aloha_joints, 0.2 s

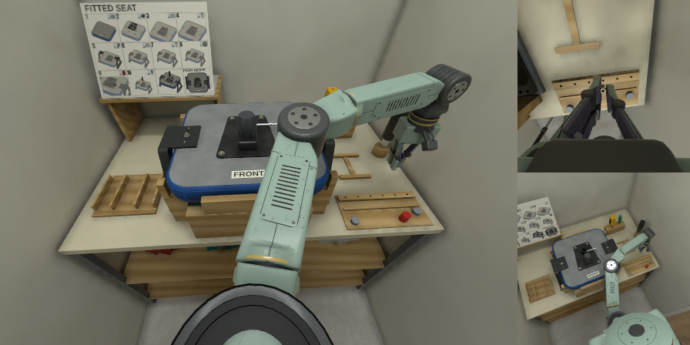R joints 13 99 88 65 82 93 110, 678 -467 871, 1 -5 -100, -13 -99 5, 7. Torso joints 599. Base. Head -4 47. Camera 236 -6 1328, 68 -5 -73, -7 -100 0
[0.219, 1.735, 1.541, 1.126, 1.430, 1.615, 1.920, 0.06, 0.599, 0.000, 0.000, 0.000, -0.069, 0.820]

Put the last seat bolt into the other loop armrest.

[0.107, 1.781, 1.501, 1.202, 1.394, 1.657, 1.919, 0.05, 0.599, 0.000, 0.000, 0.000, -0.070, 0.819]
